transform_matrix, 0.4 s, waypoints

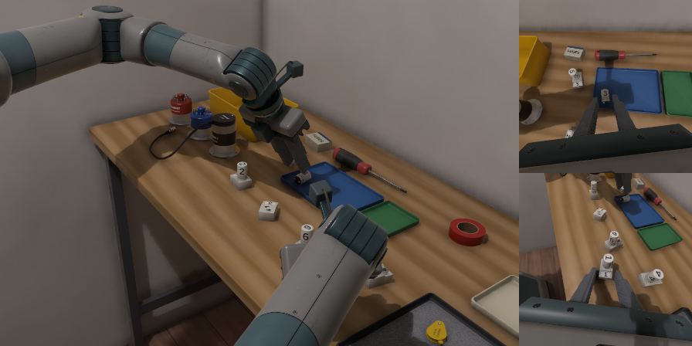R 616 283 819, -12 64 -76, 98 19 0, 43. L 580 598 862, 32 40 -86, 78 -63 0, 33. Camera 584 -402 1392, -7 87 -49, 100 8 1
right matrix: -0.143 0.982 -0.124 0.616 0.745 0.190 0.639 0.283 0.651 -0.001 -0.759 0.819; gripper: 0.043
left matrix: 0.537 0.780 0.322 0.580 0.669 -0.626 0.400 0.598 0.514 0.001 -0.858 0.862; gripper: 0.033

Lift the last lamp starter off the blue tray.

right matrix: -0.145 0.982 -0.123 0.616 0.745 0.190 0.640 0.283 0.651 0.001 -0.759 0.819
left matrix: 0.547 0.769 0.332 0.586 0.656 -0.639 0.401 0.608 0.520 -0.001 -0.854 0.822
